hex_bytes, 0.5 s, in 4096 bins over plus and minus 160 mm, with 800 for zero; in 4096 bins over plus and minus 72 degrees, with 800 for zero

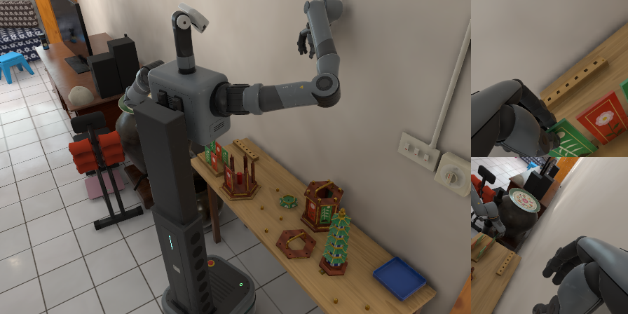R 271 595 1515, 1 100 0, -44 0 90, 38, tips 17 20 123, 26 74 125, 6 74 124, -13 40 67. L -186 1210 1842, 4 100 3, -85 4 -52, 0, tips 16 -38 123, 24 -53 125, 6 -54 124, -13 -40 59. Base. Camera 1345, -3 59 80, 100 4 0

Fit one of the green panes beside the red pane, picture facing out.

8008008008008008009A08008008008008008008008008008008008008257D632A80080B819FFF800800800800800800800800800800800800800800800
